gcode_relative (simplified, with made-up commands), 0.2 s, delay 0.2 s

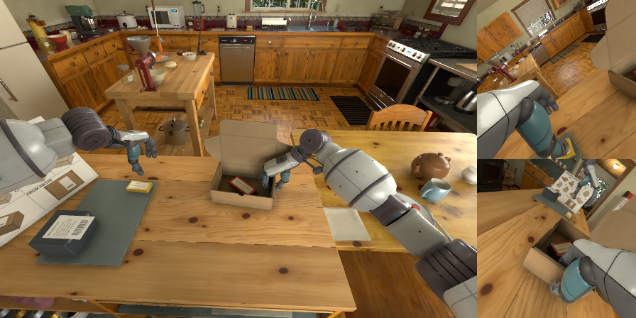R 710 -45 28, -1 0 -100, -4 100 0, 3, tips 22 47 152, 29 71 154, 5 70 151. L 652 429 155, 3 -1 -100, -100 0 -3, 69, tips 22 -13 153, 30 -103 155, 6 -103 155. Base. Head 9 41. Camera 165 13 647, 74 11 -66, 15 -99 0

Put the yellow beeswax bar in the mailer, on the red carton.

T1 G91 G1 X0.0 Y0.0 Z0.0 A0.0 B0.0 C0.0 S0.0
T2 G91 G1 X-1.1 Y13.8 Z-30.4 A0.3 B0.1 C3.8 S69.2
